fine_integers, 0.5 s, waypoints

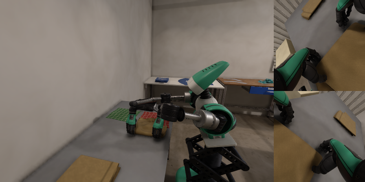R 620 38 36, -1 -19 -98, 0 98 -19, 65, tips 15 7 124, 21 87 126, 4 87 126, -12 87 122, -28 90 109. L 425 53 35, -7 -19 -98, -34 -92 20, 65, tips 15 -6 124, 21 -86 125, 4 -86 125, -13 -87 121, -28 -89 109. Base. Camera 380 1020 681, 20 -94 -29, -98 -20 -1
62016,3840,3555,-6,-31170,3045,6496,1498,664,12447,2085,8660,12560,376,8660,12551,-1225,8699,12157,-2788,8973,10907,42488,5256,3478,28966,-5198,-529,6489,1504,-643,12441,2117,-8627,12522,373,-8638,12511,-1282,-8689,12137,-2786,-8946,10914,0,0,0

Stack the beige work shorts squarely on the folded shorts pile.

62010,3851,1978,-15,-31221,3211,6503,1505,674,12449,2109,8700,12557,380,8678,12553,-1220,8664,12155,-2784,8912,10915,42501,5261,1991,28862,-5315,-408,6489,1511,-653,12443,2112,-8601,12520,377,-8607,12512,-1279,-8658,12137,-2800,-8956,10943,-3,-21,0
